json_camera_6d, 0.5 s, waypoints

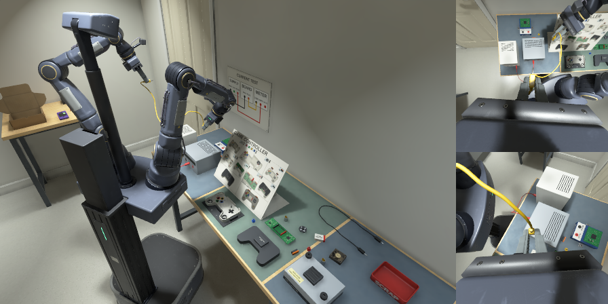R -121 -135 1409, -53 53 66, 42 -51 75, 11. L -393 -347 1270, 39 65 65, 45 48 -75, 11. Base. Camera 980, -2 -83 -56
{"right": {"position": [-0.121, -0.135, 1.409], "rotation": [-0.734, -0.678, -0.048, 0.424, -0.511, 0.748], "gripper": 0.011}, "left": {"position": [-0.393, -0.347, 1.270], "rotation": [0.806, -0.582, 0.105, 0.447, 0.483, -0.753], "gripper": 0.011}, "base": [0.000, 0.000, 0.000]}

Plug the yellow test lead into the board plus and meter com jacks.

{"right": {"position": [-0.119, -0.134, 1.408], "rotation": [-0.732, -0.679, -0.050, 0.425, -0.512, 0.746], "gripper": 0.000}, "left": {"position": [-0.392, -0.346, 1.268], "rotation": [0.805, -0.584, 0.107, 0.448, 0.479, -0.755], "gripper": 0.000}, "base": [0.004, 0.073, 0.135]}
